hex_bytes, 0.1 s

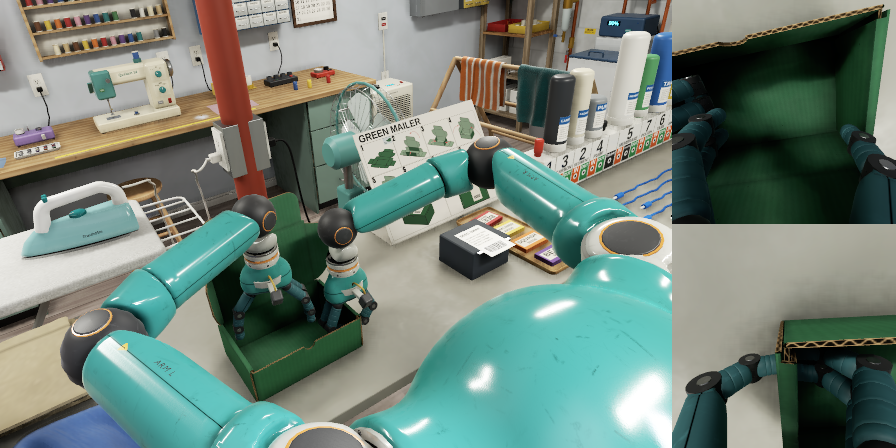R -27 659 720, 4 100 -5, -84 1 -54, 4, tips 0 -8 128, 12 13 130, -12 13 130. L -169 591 686, -1 100 5, -94 0 -33, 118, tips 0 68 146, 12 -67 147, -12 -67 147. Base. Camera 674, -5 49 87, 100 9 0

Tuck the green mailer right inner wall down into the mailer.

800800800800800800FFF8008008008008008008008008007E97EA7CB82980278C103800800800800800800800800800800800800
